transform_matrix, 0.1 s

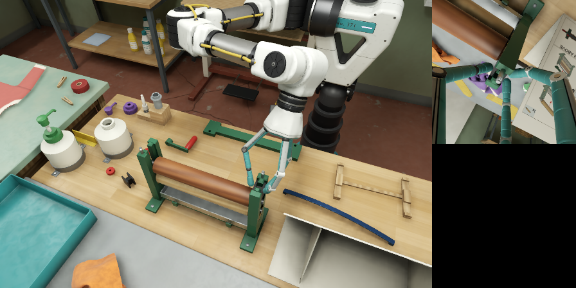R 621 -68 225, 48 -5 -88, -2 100 -7, 23, tips 0 -28 198, 9 10 196, -8 10 196. Base. Camera 1011 39 830, -57 -34 -75, -46 89 -5
matrix: -0.876 -0.025 0.481 0.621 -0.056 0.997 -0.050 -0.068 -0.479 -0.071 -0.875 0.225; gripper: 0.023; thumb: 0.000 -0.028 0.198; index: 0.009 0.010 0.196; middle: -0.008 0.010 0.196
base: 0.000 0.000 0.000

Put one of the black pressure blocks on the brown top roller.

matrix: -0.877 -0.078 0.475 0.621 -0.102 0.994 -0.025 -0.068 -0.470 -0.070 -0.880 0.282; gripper: 0.053; thumb: 0.000 -0.038 0.199; index: 0.031 0.018 0.199; middle: -0.027 0.017 0.199
